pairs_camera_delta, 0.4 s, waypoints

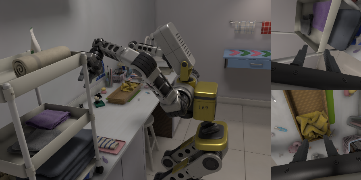R -36 -158 1895, -9 90 43, -92 -23 30, 40. L -224 -35 1019, -27 84 -48, 26 54 80, 44. Base. Camera 1492, -6 -93 -37

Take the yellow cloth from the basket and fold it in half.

R: position x=-6 y=+6 z=+8 rotation rx=+4.1 ry=+1.6 rz=+1.7 grip=-4 | L: position x=+9 y=+1 z=+29 rotation rx=+4.8 ry=+7.4 rz=-0.2 | base forward=+0 left=+0 turn_left=+0.0
